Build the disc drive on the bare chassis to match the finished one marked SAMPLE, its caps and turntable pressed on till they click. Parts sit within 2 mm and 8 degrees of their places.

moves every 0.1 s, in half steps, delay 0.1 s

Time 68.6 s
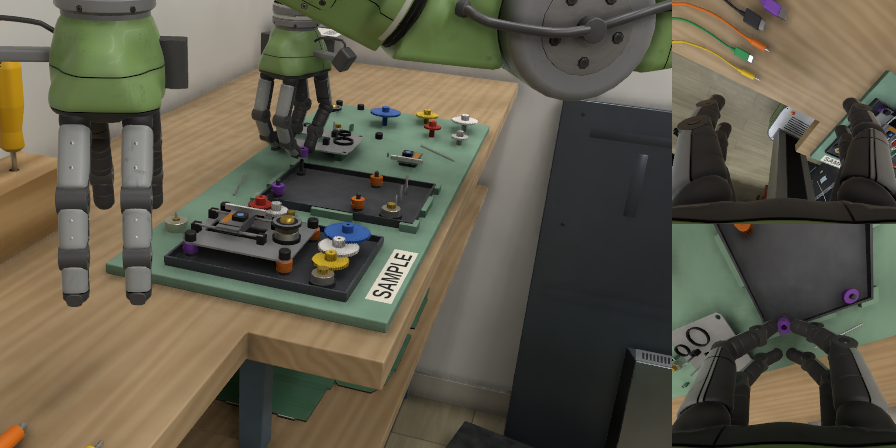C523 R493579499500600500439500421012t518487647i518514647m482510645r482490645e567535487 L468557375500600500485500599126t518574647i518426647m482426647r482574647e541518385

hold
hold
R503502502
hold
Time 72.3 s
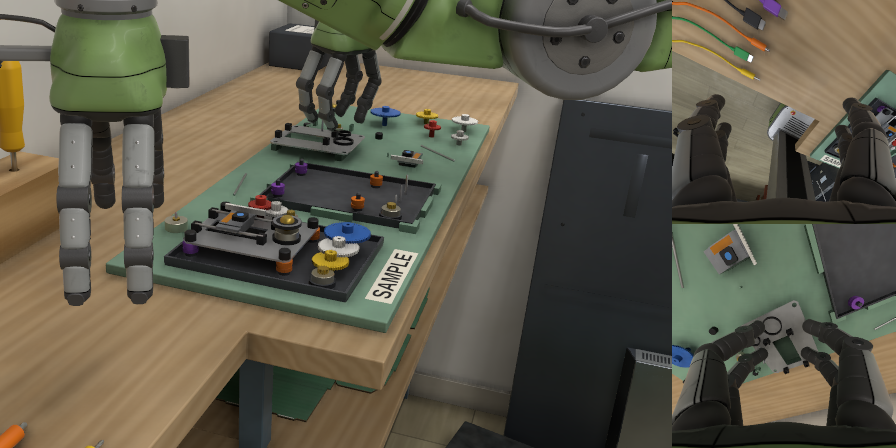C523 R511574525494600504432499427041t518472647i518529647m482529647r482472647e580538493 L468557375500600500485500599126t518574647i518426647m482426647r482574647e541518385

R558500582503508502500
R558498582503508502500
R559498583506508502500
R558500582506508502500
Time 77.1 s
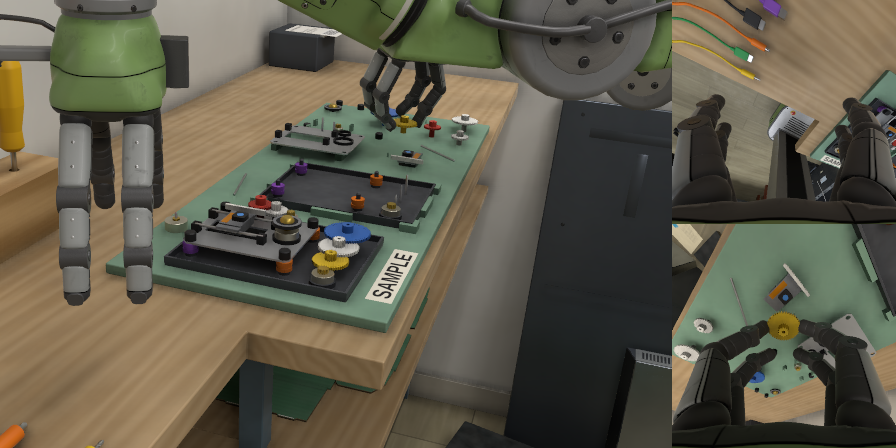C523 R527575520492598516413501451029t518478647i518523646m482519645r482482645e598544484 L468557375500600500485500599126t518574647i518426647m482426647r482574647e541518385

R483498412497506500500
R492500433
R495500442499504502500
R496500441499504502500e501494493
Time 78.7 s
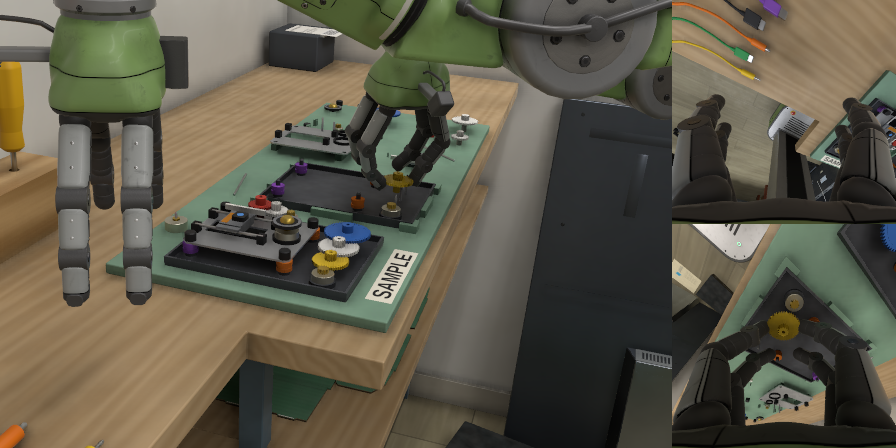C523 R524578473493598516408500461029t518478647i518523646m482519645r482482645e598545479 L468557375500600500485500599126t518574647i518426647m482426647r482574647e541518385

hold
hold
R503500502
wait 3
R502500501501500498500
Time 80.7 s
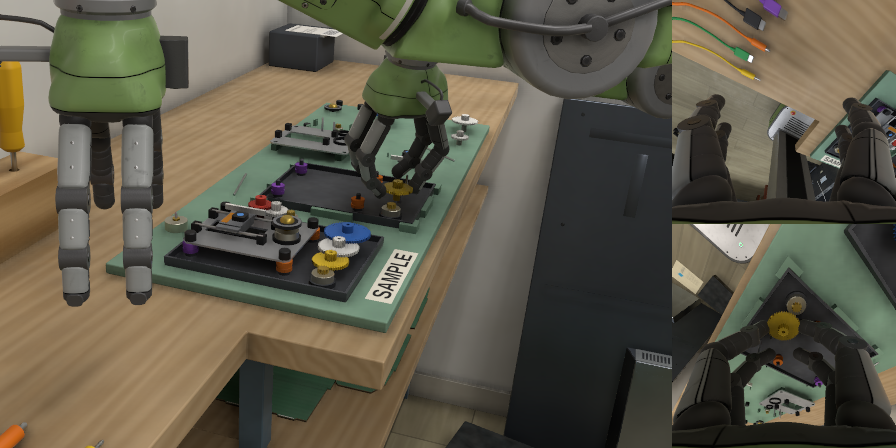C523 R524581474495599516408501461029t518478647i518523646m482519645r482482645e599545479 L468557375500600500485500599126t518574647i518426647m482426647r482574647e541518385

R502510501
R503508500t500503499i500497500
R503504500t500501500i500499500
Rt500499500i500501500m500501500r500499500
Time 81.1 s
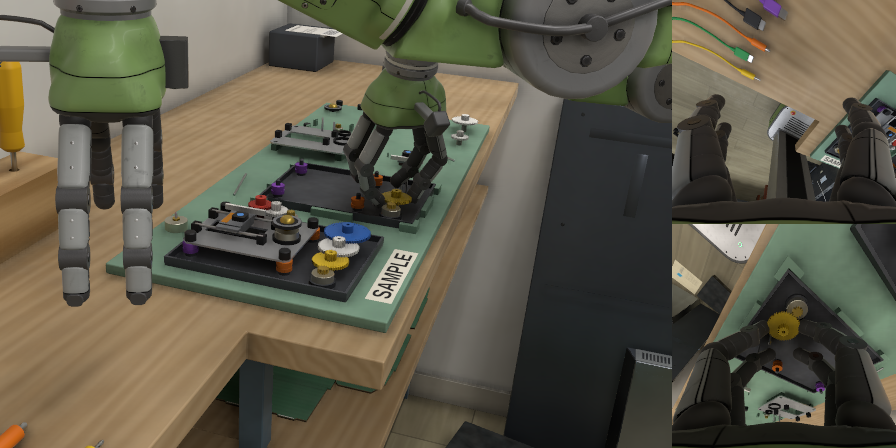C523 R524584474495599516408501461029t518478647i518523647m482519645r482482645e599546479 L468557375500600500485500599126t518574647i518426647m482426647r482574647e541518385

Rt500498500m500502500r500498500
Rt500498500i500502500m500503500r500497500
Rt500497500i500503500m500503500r500497500
Rt500497500i500503500m500505500r500495500
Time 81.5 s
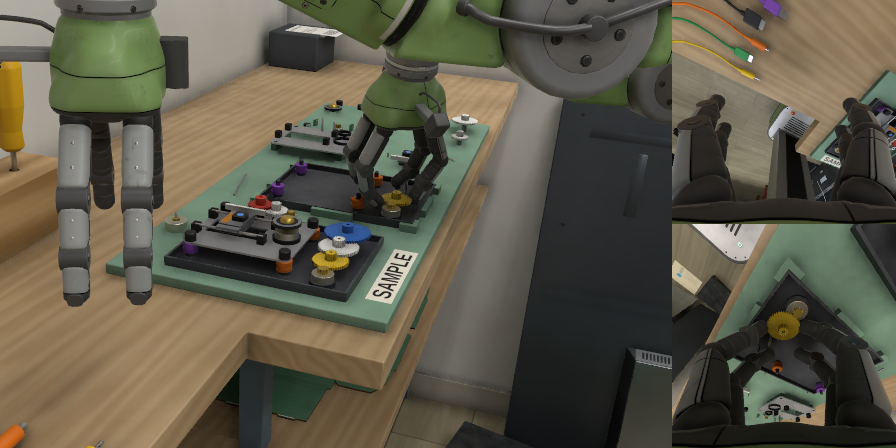C523 R524584474495599516408501461033t518475647i518524647m482521645r482480645e599546479 L468557375500600500485500599126t518574647i518426647m482426647r482574647e541518385

Rm500505501r500495501
Rr500495501
Rm500503501
R502494501t500498500i500502500m500504501r500496501
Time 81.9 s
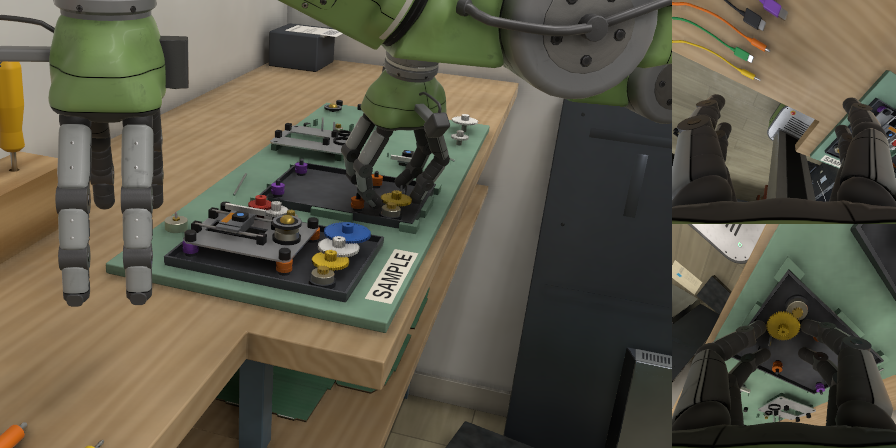C523 R524584474495599516408501461038t518473647i518527647m482526646r482475646e599546479 L468557375500600500485500599126t518574647i518426647m482426647r482574647e541518385

R503474502t500496500i500504500m500505501r500493501
R505454509500502500500m500504500r500495500
R516462541498504499500m500503500
R526482580496506499500
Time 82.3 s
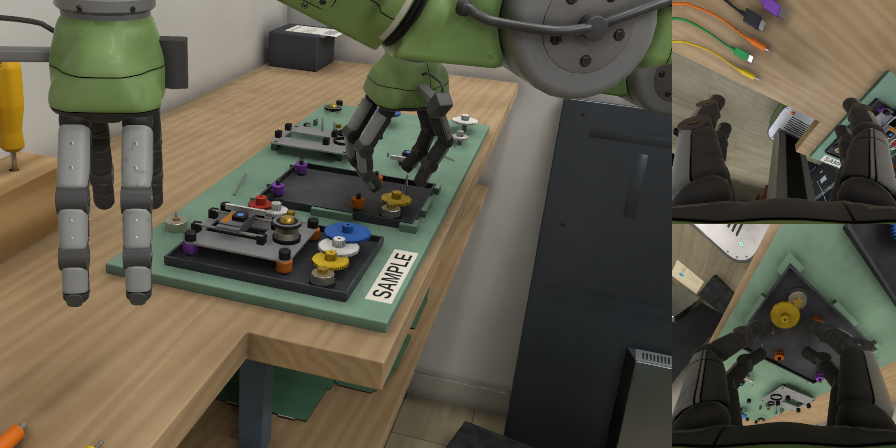C523 R525577477495599515407501462046t518469647i518530647m482530647r482469647e599543479 L468557375500600500485500599126t518574647i518426647m482426647r482574647e541518385

R523494600496508499500
R513498602497508498500
R510500587497508498500
R511500567498506499500
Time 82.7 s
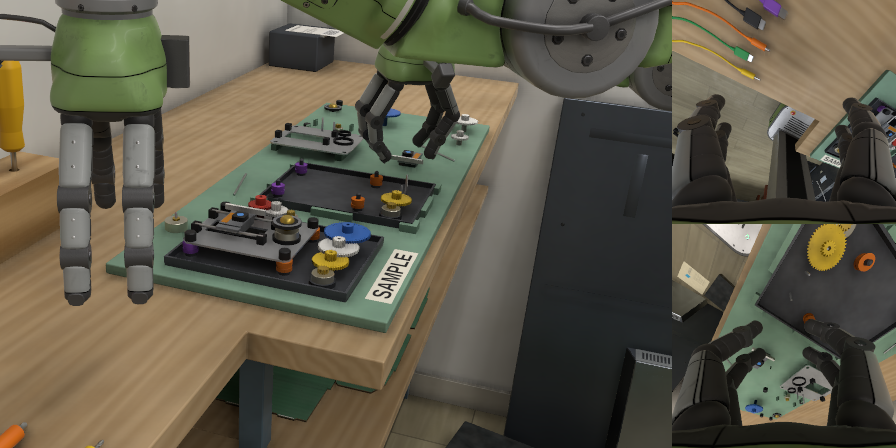C523 R529576498497599511405501468046t518469647i518531647m482531647r482469646e602543481 L468557375500600500485500599126t518574647i518426647m482426647r482574647e541518385

R511500557500504500500
R513500554500504500500
R521500555498504499500
R525500555498504499500
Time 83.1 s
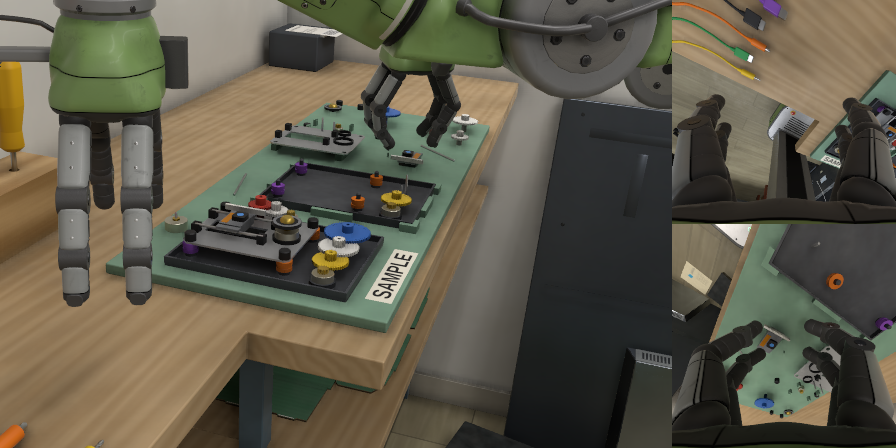C523 R532576510498600510404501471046t518469647i518531647m482531647r482469646e602542482 L468557375500600500485500599126t518574647i518426647m482426647r482574647e541518385

R525500555498504499500
R527500557498506499500
R542500569497506500500
R557500586497508500500
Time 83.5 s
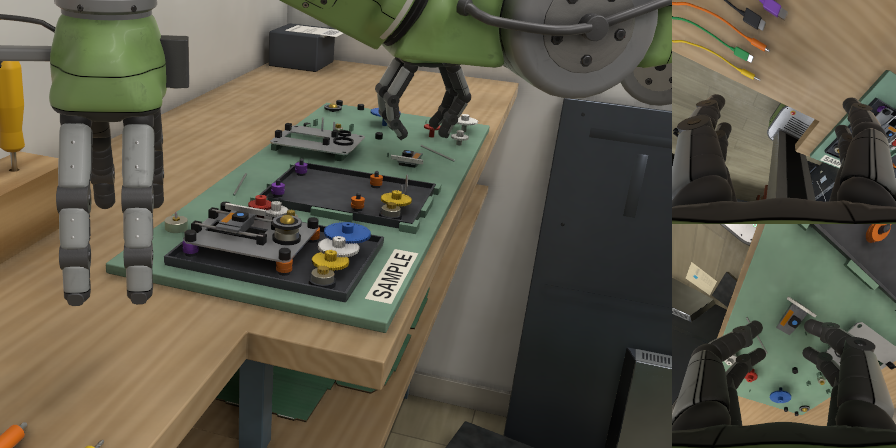C523 R539576524498600507403500474046t518469647i518531647m482531647r482469646e603542483 L468557375500600500485500599126t518574647i518426647m482426647r482574647e541518385

R560500591497508498500
R558500592497508498500
R550500595496508499500
R541500599496510499500
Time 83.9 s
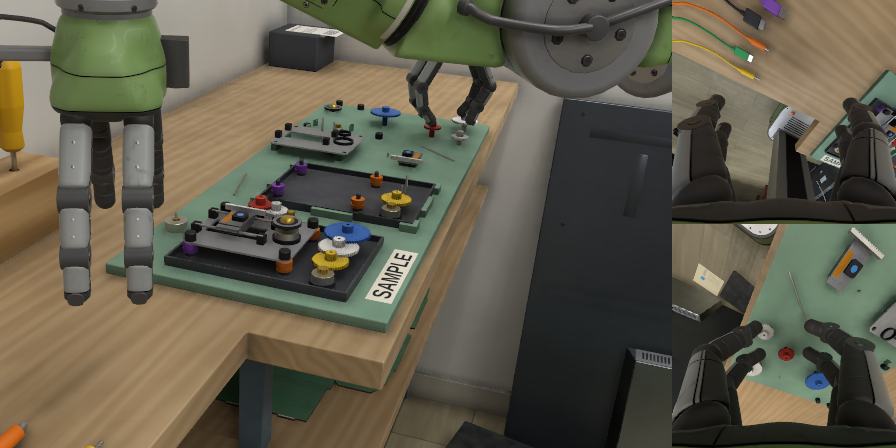C523 R551577544499600503402499480046t518469647i518531647m482531647r482469646e601540488 L468557375500600500485500599126t518574647i518426647m482426647r482574647e541518385

R537500595497508498500
R534500586498506499500
R526504564498506499500
R518510542
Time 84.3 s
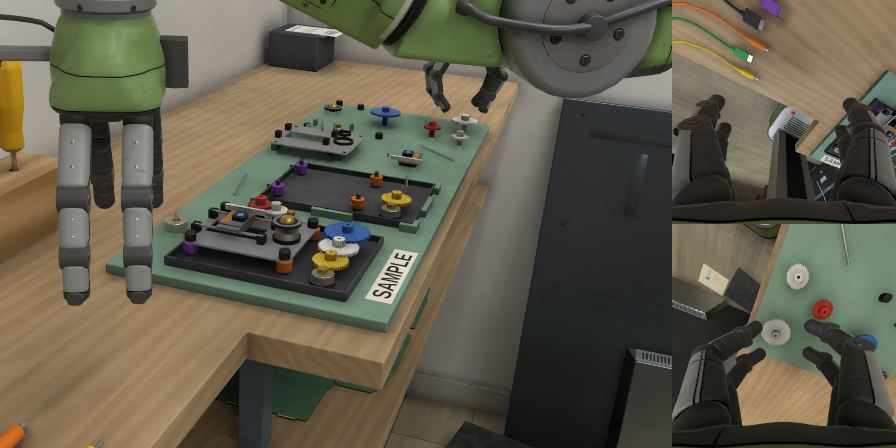C523 R559578562499600499401499486046t518469647i518531647m482531647r482469646e596538499 L468557375500600500485500599126t518574647i518426647m482426647r482574647e541518385

R509506520501502498500
R503500505
hold
hold
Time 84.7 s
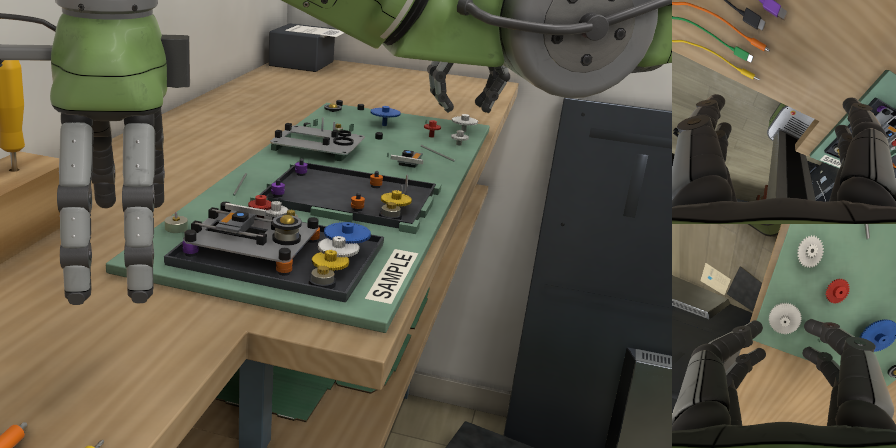C523 R560578565500600500401500487046t518469647i518531647m482531647r482469646e596539501 L468557375500600500485500599126t518574647i518426647m482426647r482574647e541518385

hold
hold
R501500498
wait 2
R500510497e499516502
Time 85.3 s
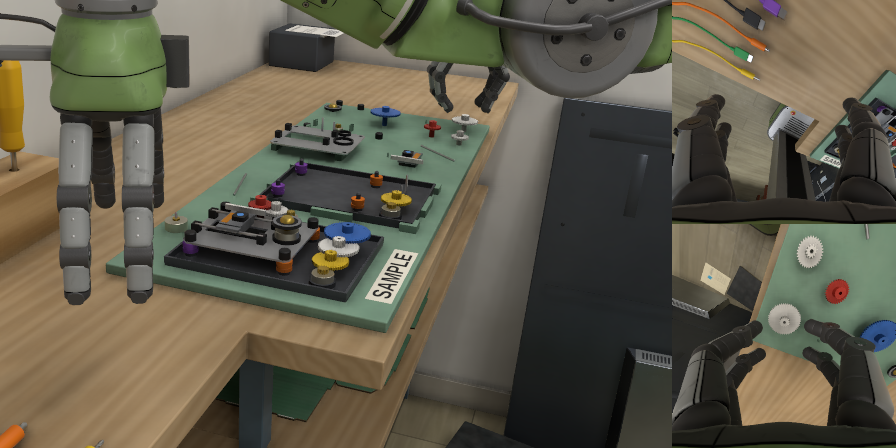C523 R560579564500600500401500487046t518469647i518531647m482531647r482469646e596539500 L468557375500600500485500599126t518574647i518426647m482426647r482574647e541518385

R500520497e501520498
R500520497
R500516500
R501514498
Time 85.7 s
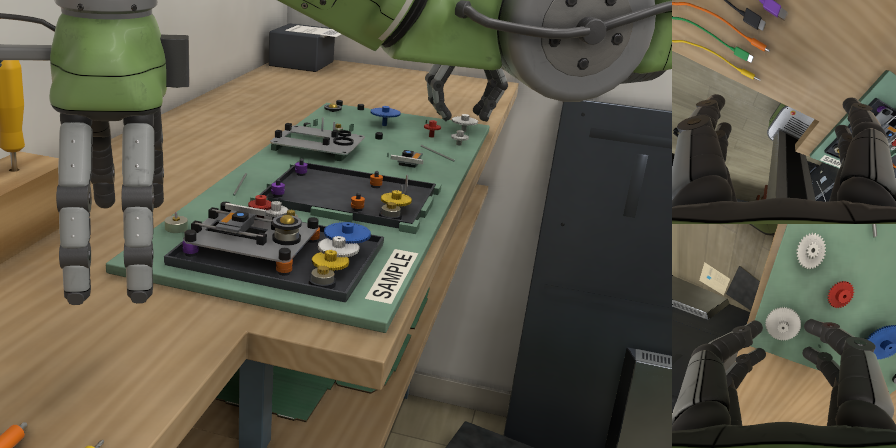C523 R559583564500600500401500487046t518469647i518531647m482531647r482469646e596542500 L468557375500600500485500599126t518574647i518426647m482426647r482574647e541518385

R503508500
hold
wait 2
Rt500506500i500495500m500495500r500505500
hold
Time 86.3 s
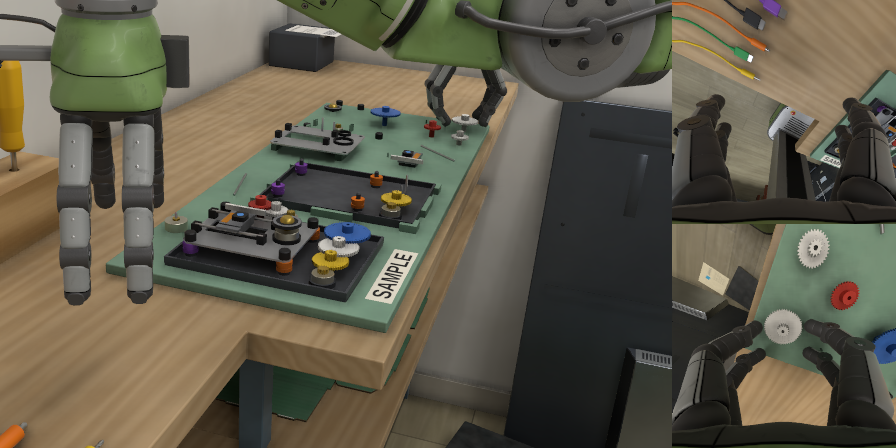C523 R559584564500600500401500487046t518469647i518531647m482531647r482469646e596543500 L468557375500600500485500599126t518574647i518426647m482426647r482574647e541518385

Rt500506500i500495500m500495500
Rt500501500i500499500m500499500r500501500
Rt500505499i500494499m500494499r500506499
hold
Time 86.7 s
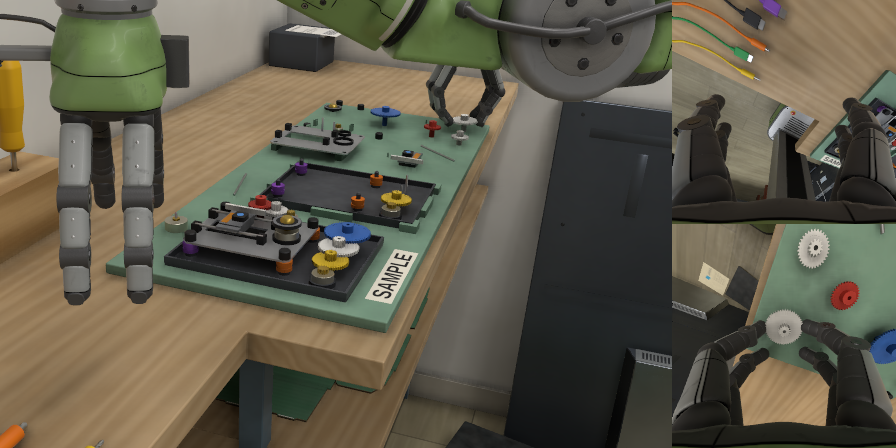C523 R559584564500600500401500487036t518475647i518526647m482526647r482473646e596543500 L468557375500600500485500599126t518574647i518426647m482426647r482574647e541518385

R501490498i500494499m500494499
R501472498t500505499i500493499m500496499r500503500
R494460482t500504499i500495499m500498500r500501500
R483458454t500503499m500501500r500499500
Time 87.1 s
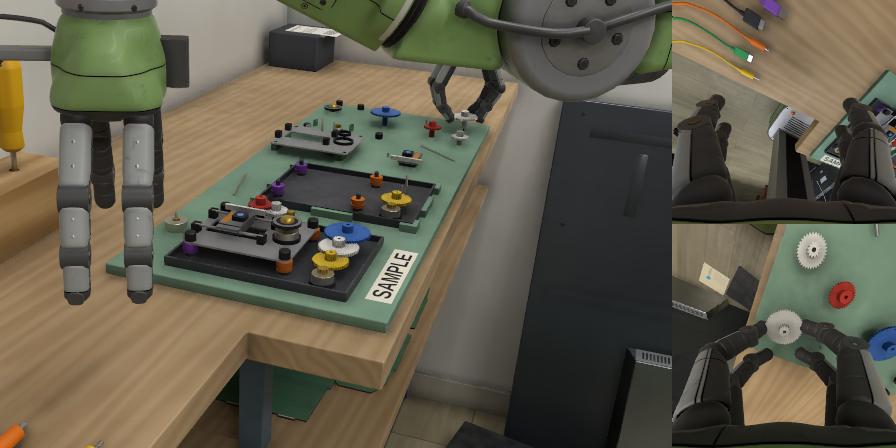C523 R559580564500600500401500487033t518476647i518525647m482520646r482479646e596540499 L468557375500600500485500599126t518574647i518426647m482426647r482574647e541518385

R476470427t500502499i500496499
R470484410i500497499m500502500r500498500
R466494401m500502500
R464500400t500502500r500498501
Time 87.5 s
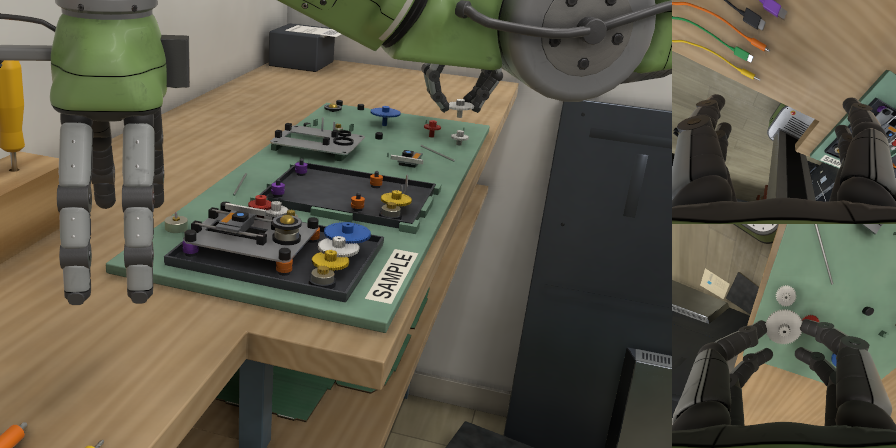C523 R553575547500600501401500487034t518476646i518525647m482521646r482478646e599540490 L468557375500600500485500599126t518574647i518426647m482426647r482574647e541518385

R460502405t500503500i500495499m500499500r500501500
R452502409t500504499i500493498m500497499r500503499
R447500412
R445500408i500495499m500499500r500501500
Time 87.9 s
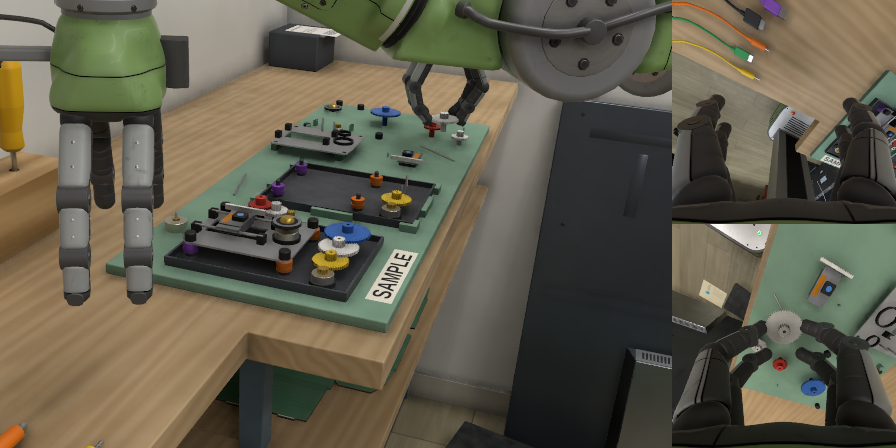C523 R543575527501600501401501487033t518476647i518525647m482520645r482478645e601540485 L468557375500600500485500599126t518574647i518426647m482426647r482574647e541518385

R452500403t500503500i500496500m500501501r500499501
R459500397i500497500m500502501r500498501
R468500393
R475500393t500502499i500497499m500502500r500498500
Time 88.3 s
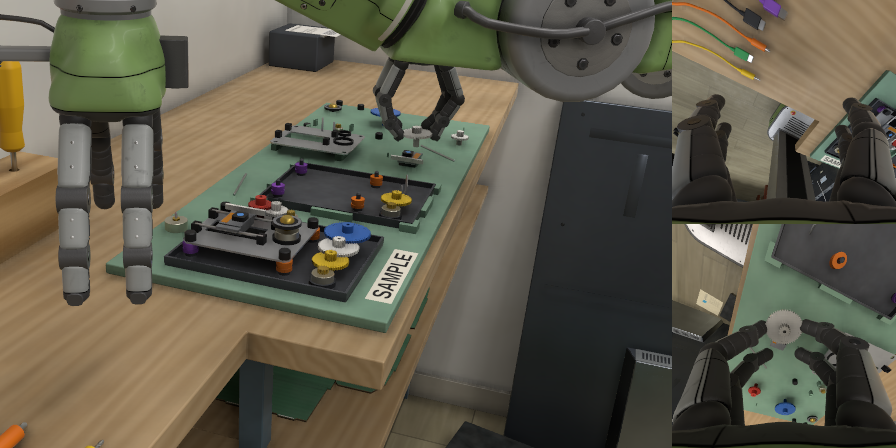C523 R532575505501600501401501487033t518476647i518525647m482521646r482478646e600540483 L468557375500600500485500599126t518574647i518426647m482426647r482574647e541518385

R484500401
R491500411
R495504432
R493508454
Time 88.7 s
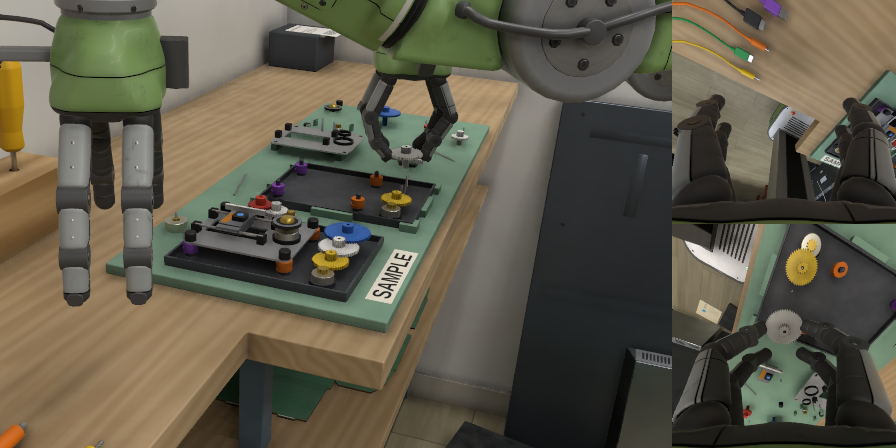C523 R528575485501600501401501487034t518476647i518525647m482522646r482476646e600540481 L468557375500600500485500599126t518574647i518426647m482426647r482574647e541518385

R495508473m500499500
R499504489499500502500t500503499i500496499r500501500
Rm500498500
Rm500499500
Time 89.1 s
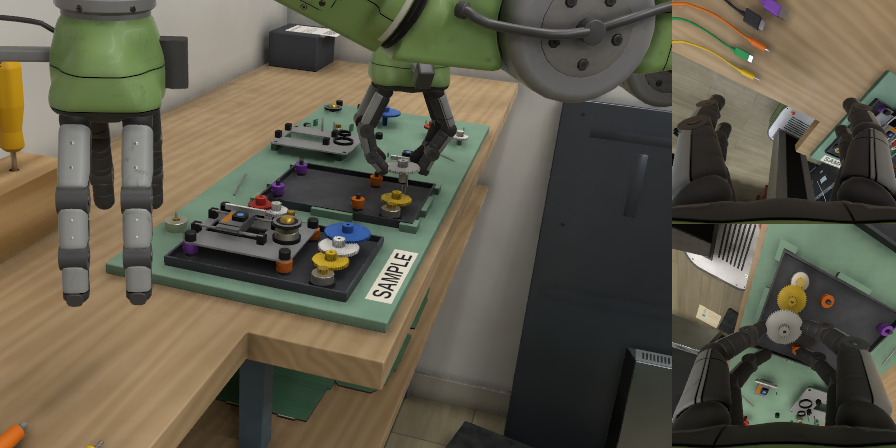C523 R527577480500600501401500487034t518476647i518525647m482522646r482477646e599542481 L468557375500600500485500599126t518574647i518426647m482426647r482574647e541518385

hold
Rt500502500m500501500
Ri500497499r500499500
R503498502
hold
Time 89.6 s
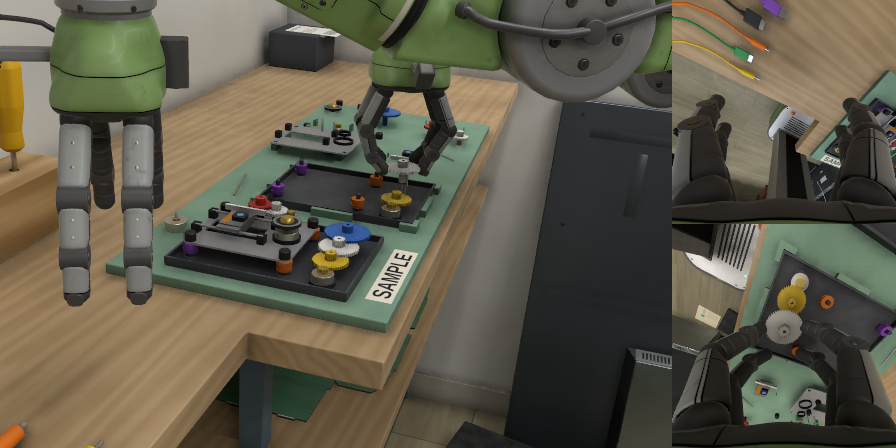C523 R527577480500600500401500487034t518476647i518525647m482522646r482477646e599542481 L468557375500600500485500599126t518574647i518426647m482426647r482574647e541518385

Rm500501500
R502500501
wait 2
R503500500500500503500
R504502501501500506500
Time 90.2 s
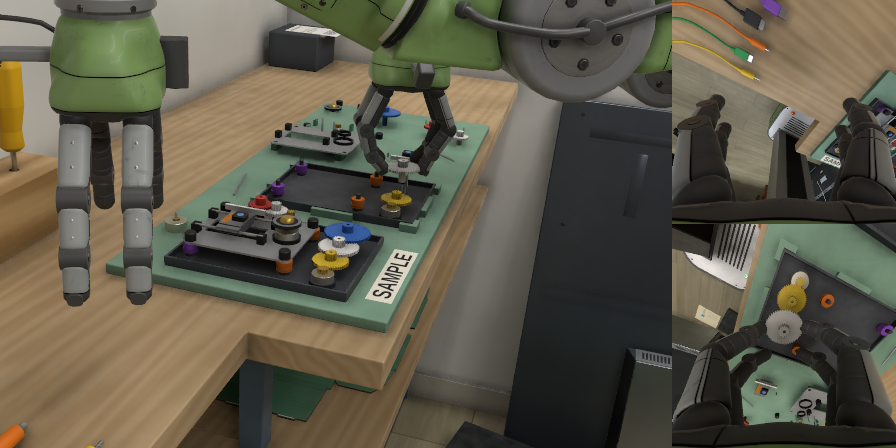C523 R527577480499600500401499487034t518476647i518525647m482523646r482476646e599542481 L468557375500600500485500599126t518574647i518426647m482426647r482574647e541518385

R504504501501500506500e508506499
R503504500e506500499
R503506500e501498498
R502506501e501500498
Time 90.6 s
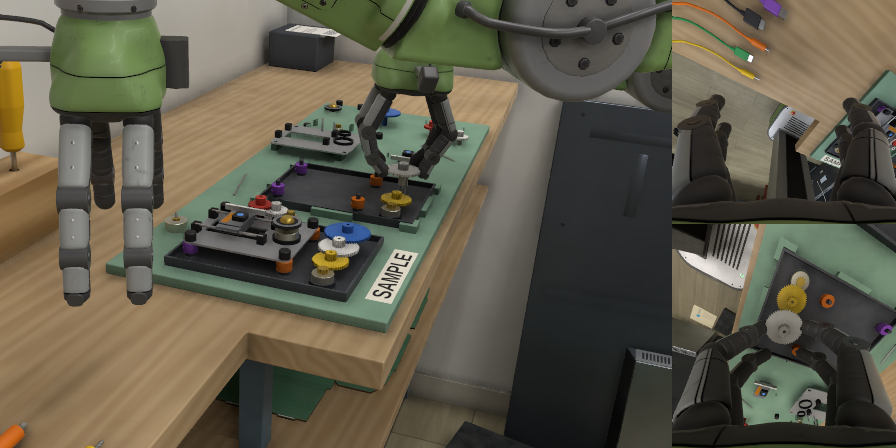C523 R527578480497600501401497486034t518476647i518525647m482523646r482476646e601543481 L468557375500600500485500599126t518574647i518426647m482426647r482574647e541518385

Re500500500
hold
hold
hold
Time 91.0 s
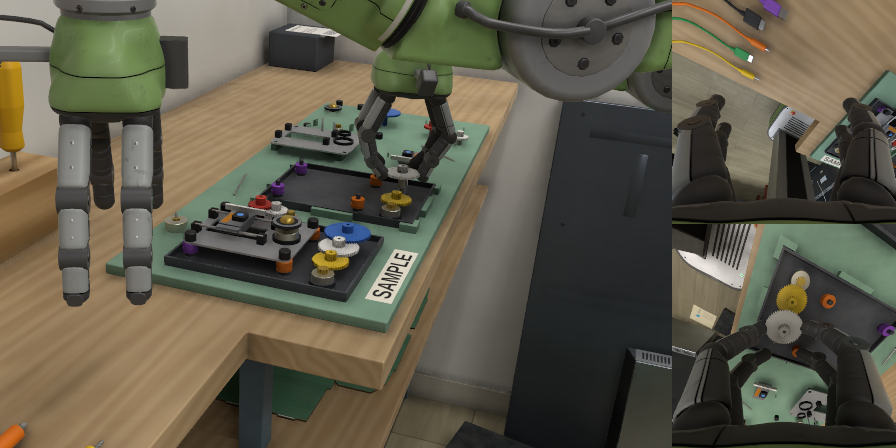C523 R527578480497600501401497487034t518476647i518525647m482523646r482476646e601543481 L468557375500600500485500599126t518574647i518426647m482426647r482574647e541518385

R503504500
R503510500
R503512500
R503512500
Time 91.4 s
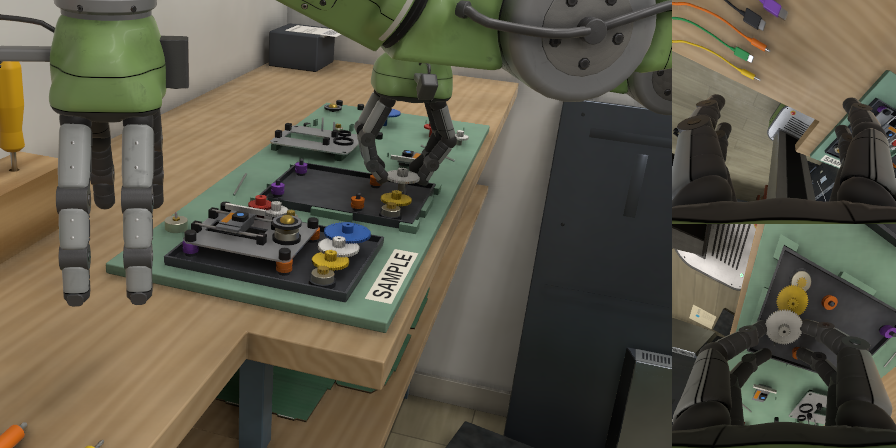C523 R527580480497600501401497487034t518476647i518525647m482523646r482476646e601544481 L468557375500600500485500599126t518574647i518426647m482426647r482574647e541518385

R502512501
R502512501
R502510501
R503506500t500501499i500498500
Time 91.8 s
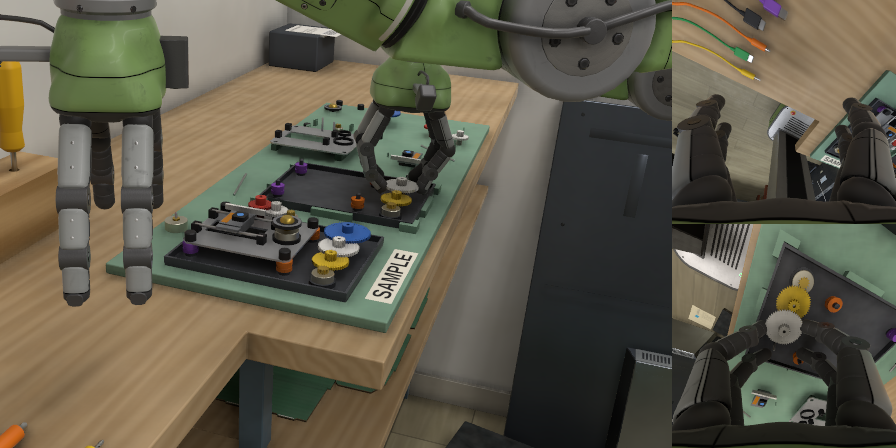C523 R527583480497600501401497487034t518476647i518525647m482523646r482476646e602546481 L468557375500600500485500599126t518574647i518426647m482426647r482574647e541518385

Rt500501500i500499500
Rt500499500i500501500
Ri500501500m500502500r500498500
Rt500498500i500502500m500503500r500497500
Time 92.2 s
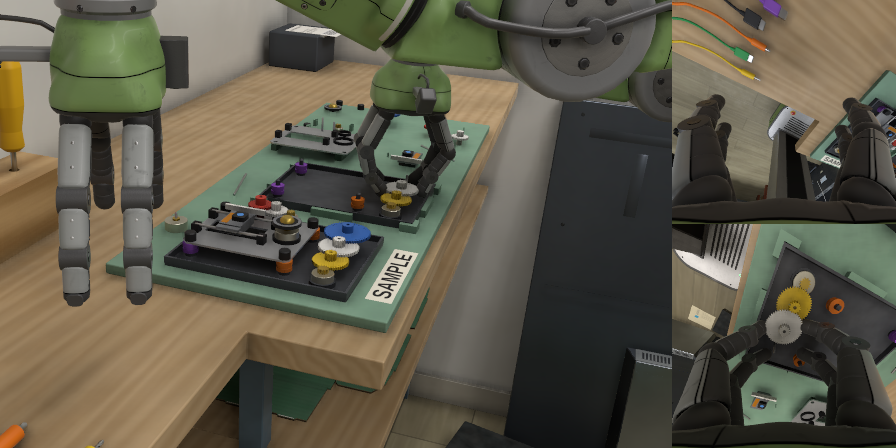C523 R527583480497600501401497487036t518475647i518526647m482523646r482476646e602546481 L468557375500600500485500599126t518574647i518426647m482426647r482574647e541518385

Rt500497500i500503500m500504500r500496500
Rt500495500i500504500m500505500r500496500
Ri500502499
Rt500498500i500501500
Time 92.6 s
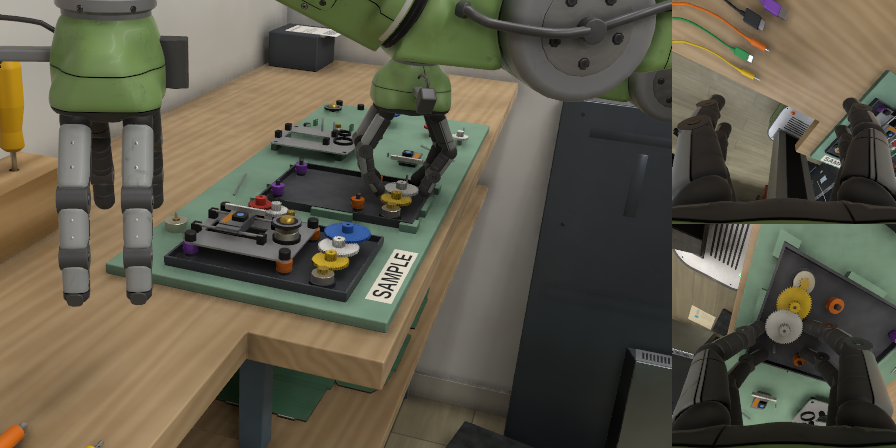C523 R527583480497600501401497487044t518470647i518530646m482528646r482471646e602546481 L468557375500600500485500599126t518574647i518426647m482426647r482574647e541518385

hold
R502496501t500498499i500503500m500503500r500497500
R502476504502502501500t500496500i500505500m500506501r500494501
R500458513503502500500t500496500
R491460541506504499500
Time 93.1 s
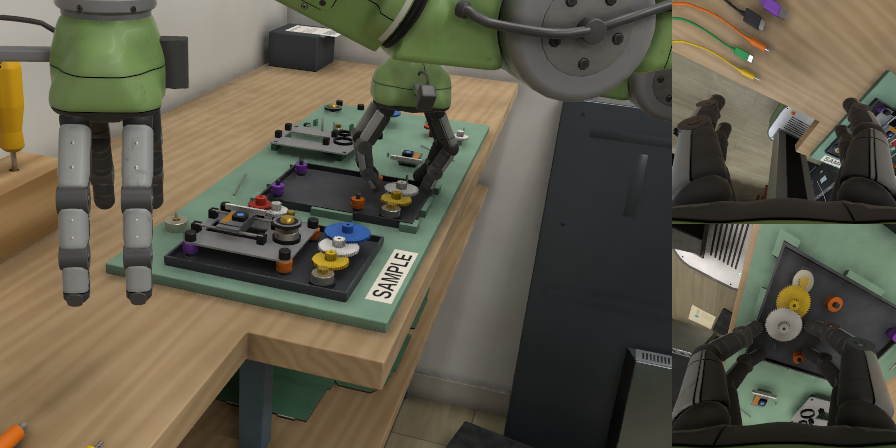C523 R527580481497600501401497487050t518467647i518533647m482532647r482468647e601543481 L468557375500600500485500599126t518574647i518426647m482426647r482574647e541518385

R481470572508506499500i500501500m500501500r500499500
R489482591510508500500
R503492597512508502500
R516498596513508500500
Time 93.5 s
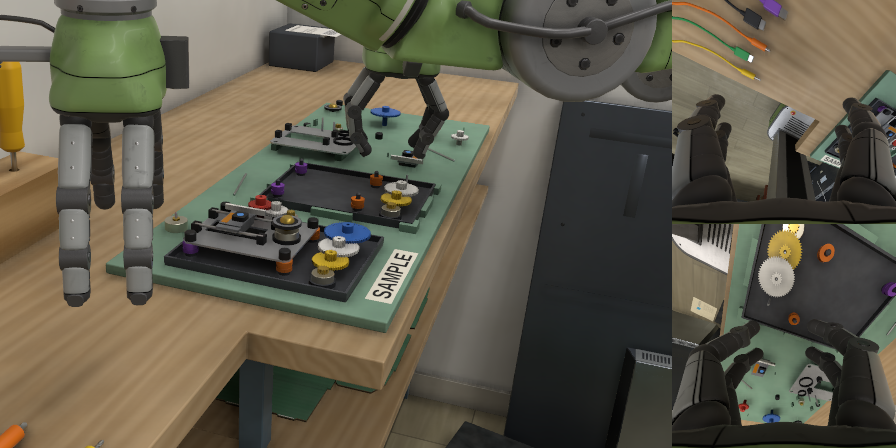C523 R525574497497600507400498492053t518466647i518534647m482534647r482466647e597541482 L468557375500600500485500599126t518574647i518426647m482426647r482574647e541518385

R520498595513508500500
R515498594513508500500
R507498595513510500500
R503498597513510500500
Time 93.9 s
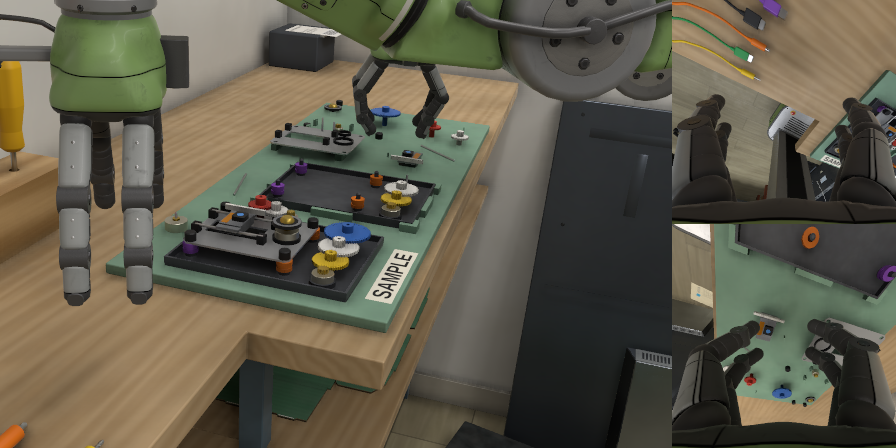C523 R528574518498599516400499498053t518466647i518534647m482534647r482466647e596541485 L469557375500600500485500599126t518574647i518426647m482426647r482574647e541518385

R501498595513508500500
R501498595513508500500
R501498595511508499500
R501498595511508499500
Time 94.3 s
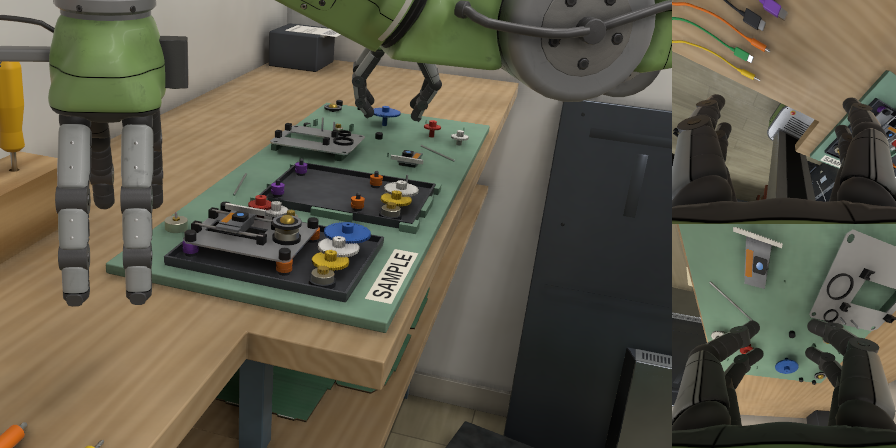C523 R528574539500597524400499505053t518466647i518534647m482534647r482466647e590541491 L468557375500600500485500599126t518574647i518426647m482426647r482574647e541518385

R501498592513508500500
R500498587513508500500
R500500577511506499500
R501510554508504499500
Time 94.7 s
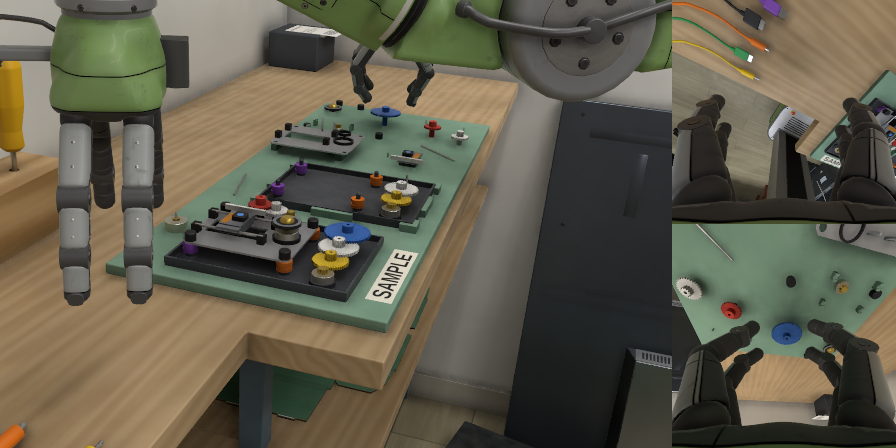C523 R528574559503595531401500511053t518466647i518534647m482534647r482466647e584541498 L468557375500600500485500599126t518574647i518426647m482426647r482574647e541518385

R501516534507504501500
R502510517
R502502504502500501500
hold
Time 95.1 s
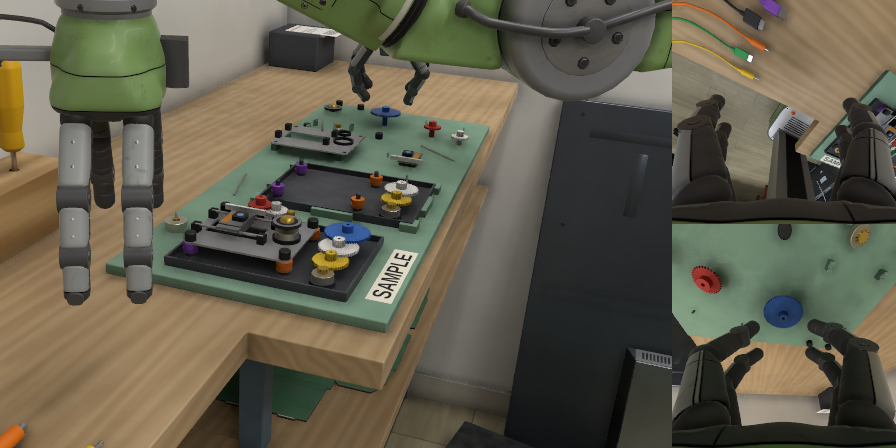C523 R528576566504594534401500513053t518466647i518534647m482534647r482466647e583541500 L468557375500600500485500599126t518574647i518426647m482426647r482574647e541518385

hold
hold
hold
R501510498
R501520498
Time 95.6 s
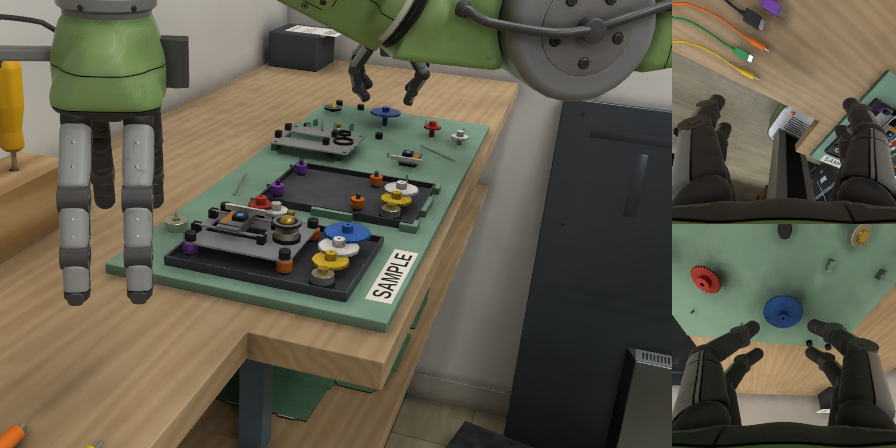C523 R528576566504594534401500513053t518466647i518534647m482534647r482466647e584542499 L468557375500600500485500599126t518574647i518426647m482426647r482574647e541518385

R501522498
R501518498
R501512498
R501508498
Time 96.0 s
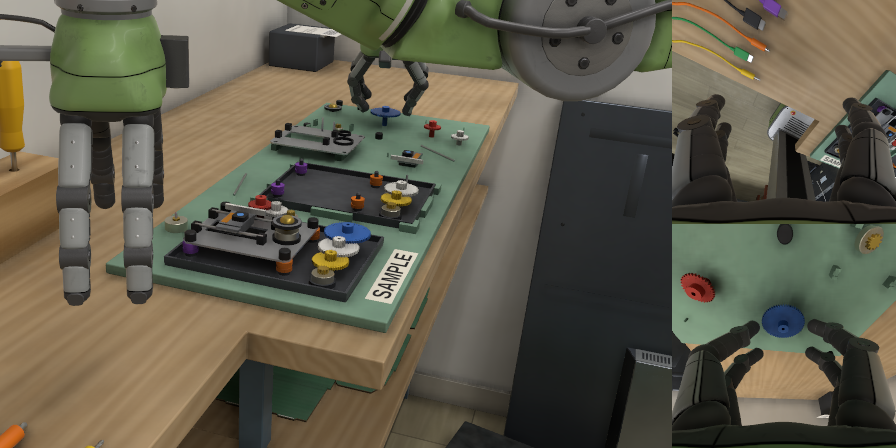C523 R528581566504594534401500513053t518466647i518534647m482534647r482466647e584543499 L468557375500600500485500599126t518574647i518426647m482426647r482574647e541518385

hold
hold
Rt500503500i500497500m500497500r500503500
Rt500506500i500495500m500494500r500505500
Ri500495500r500505500
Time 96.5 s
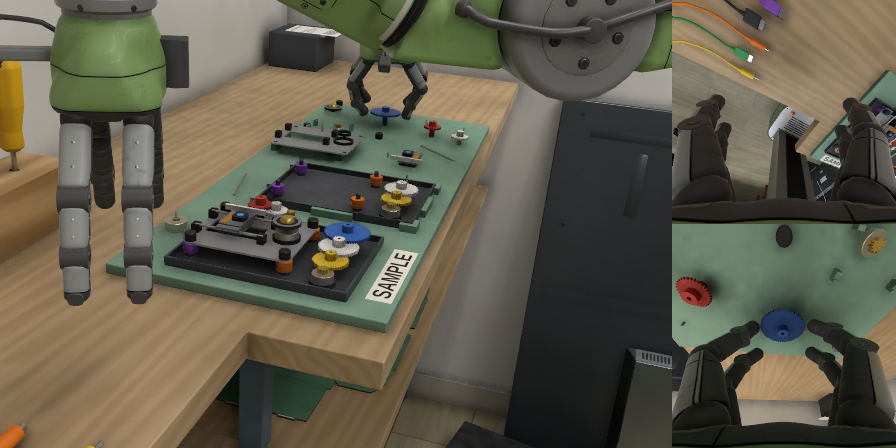C523 R528582566504594534401500513051t518467647i518533647m482533647r482467647e584543499 L468557375500600500485500599126t518574647i518426647m482426647r482574647e541518385

Rt500502500i500498500m500499500r500501500
Rt500505499i500493499m500493499r500507499
hold
R503496500t500505499
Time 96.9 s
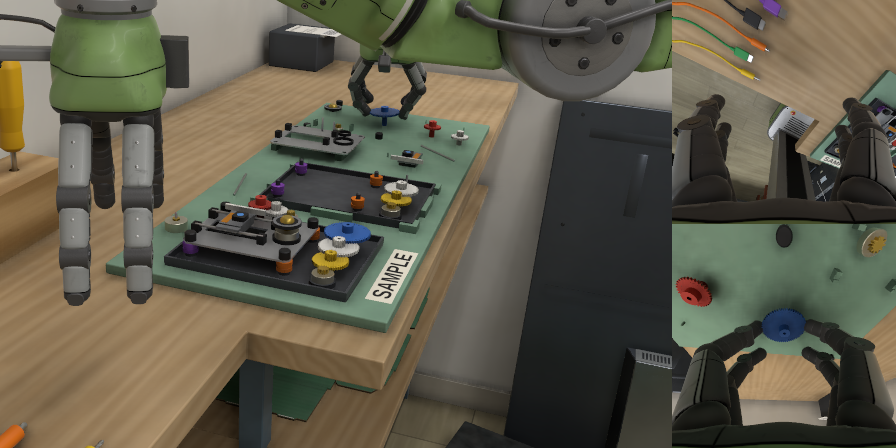C523 R528582566504594534401500513041t518472647i518529647m482527647r482472647e584543499 L468557375500600500485500599126t518574647i518426647m482426647r482574647e541518385

R503480500t500505499i500494499m500496499r500504499
R502464494t500504499i500495499m500499499r500501499
R503454467t500503499i500496499m500501500
R506452438r500498501
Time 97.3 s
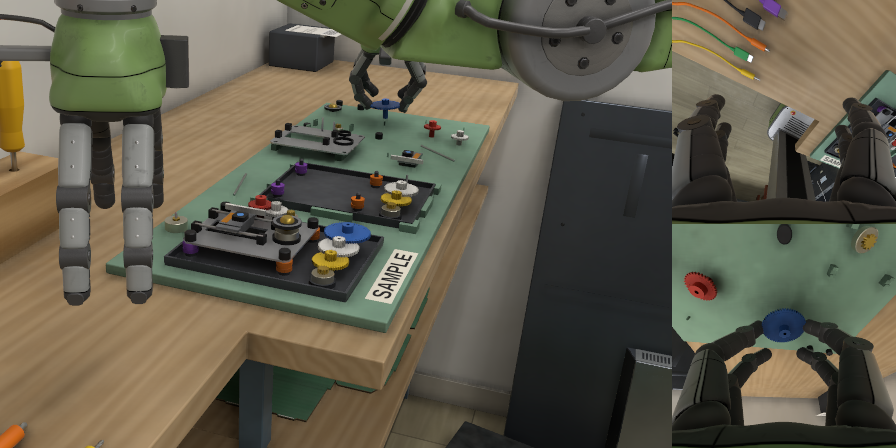C523 R528577565504594534401500513040t518473647i518529647m482523645r482477645e584542498 L468557375500600500485500599126t518574647i518426647m482426647r482574647e541518385

R506466415t500502500i500497500m500502501
R505484400r500498501
R506496393i500497500m500502500
R504500391t500502500r500499500
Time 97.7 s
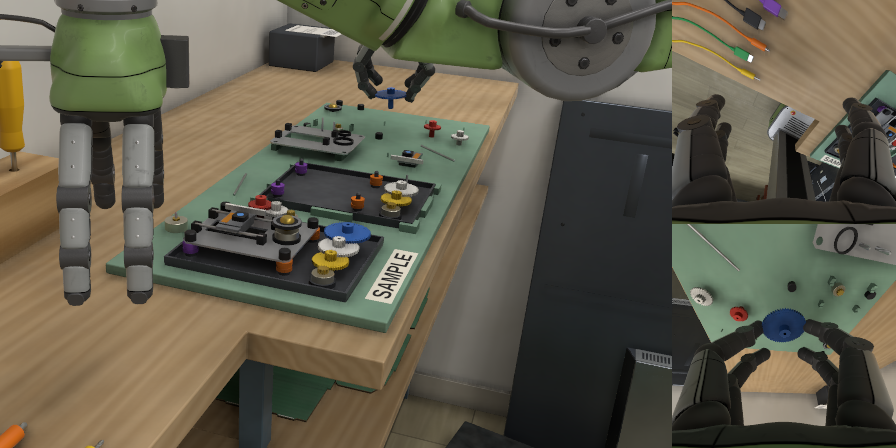C523 R529570545504594535401499512041t518472647i518529647m482525646r482475646e590542489 L468557375500600500485500599126t518574647i518426647m482426647r482574647e541518385

R504502391i500497499
R504502391
R502502394
R499502392
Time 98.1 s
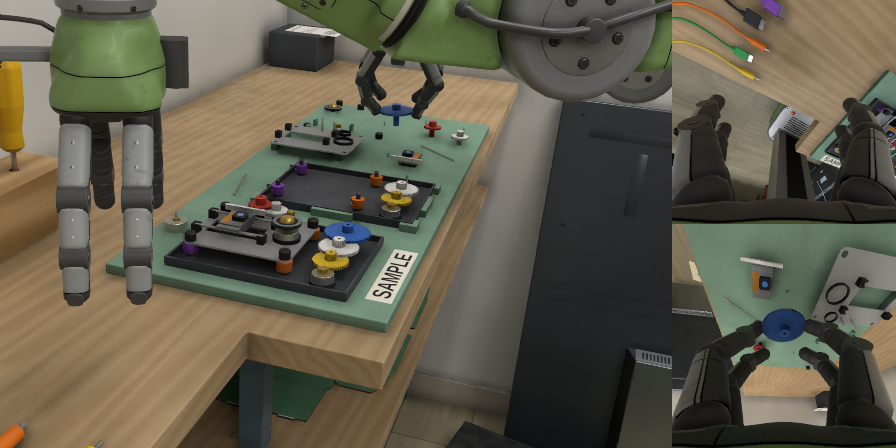C523 R529570522504594535401499513041t518472647i518529647m482526646r482474646e596542483 L468557375500600500485500599126t518574647i518426647m482426647r482574647e541518385

R499502392i500498500
R500500393
R506502403
R512504417t500501499
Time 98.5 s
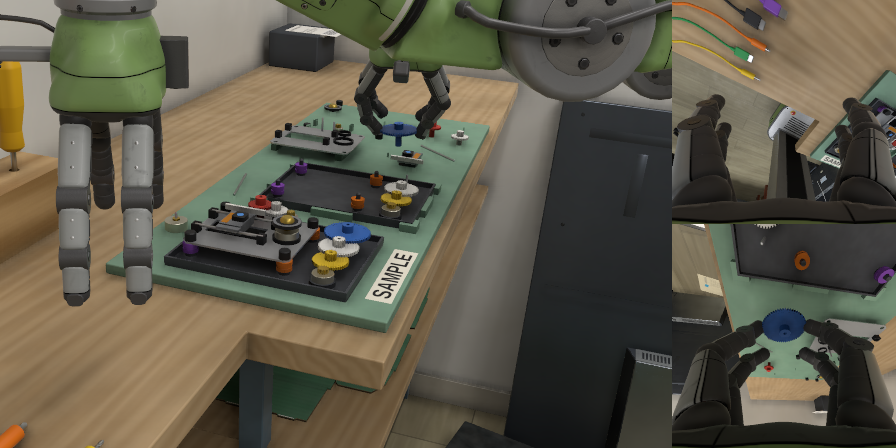C523 R528571498504594535401500513041t518472647i518530647m482526646r482474646e599537480 L468557375500600500485500599126t518574647i518426647m482426647r482574647e541518385

R513510442
R511516463
R508512483
Rt500503500i500495499m500498500r500501500
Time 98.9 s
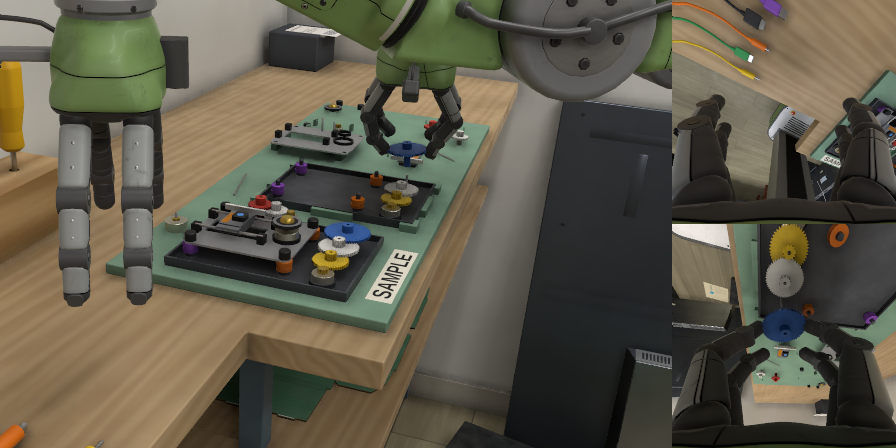C523 R530573487504594535401500513042t518472646i518529647m482526646r482474646e600537479 L468557375500600500485500599126t518574647i518426647m482426647r482574647e541518385

R503500500t500504499i500494498m500497499r500503499
hold
R504500501499500502500t500503500i500496499m500499500r500501500
R506504502500500510500t500502500m500501501e519516505 Le500498500
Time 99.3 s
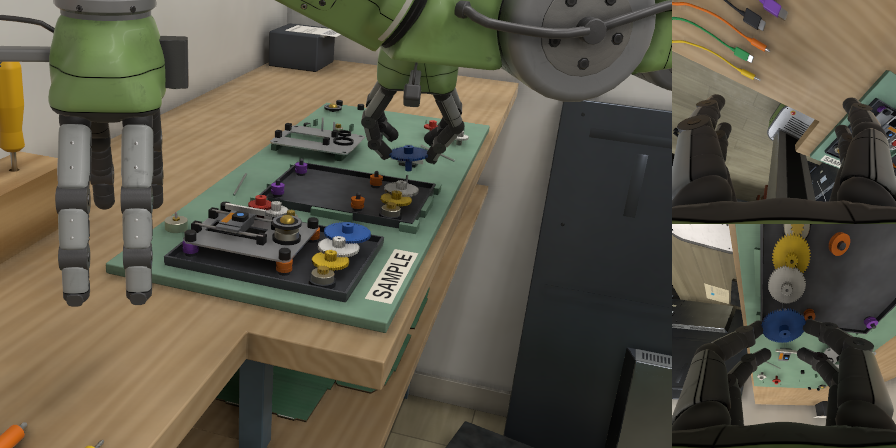C523 R530573487504594534401500513040t518472646i518529646m482523645r482476646e600537479 L468557375500600500485500599126t518574647i518426647m482426647r482574647e541518385

R506506505501500518500i500497500r500498501
R505502504502500514500
Ri500497500m500501500
hold
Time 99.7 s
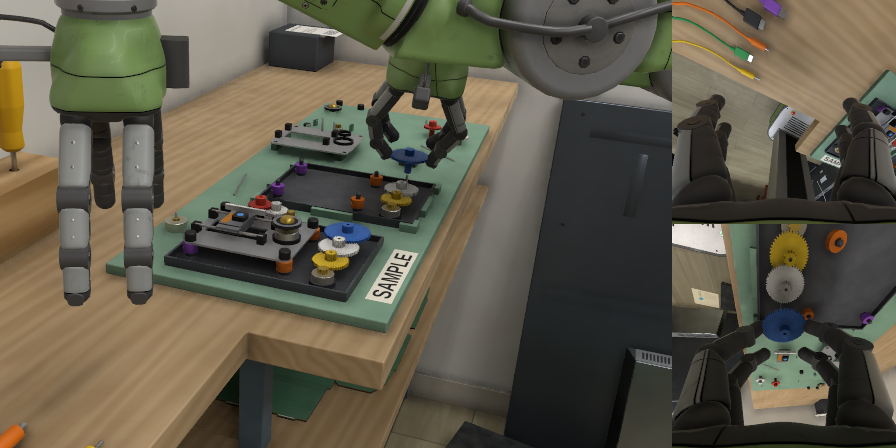C523 R531574487496594535401491513041t518472647i518529647m482525646r482475647e605541480 L469557375500600500485500599126t518574647i518426647m482426647r482574647e541518385

Rt500502500r500499500
R503500500i500498500m500501500
Re503492500
R502498497
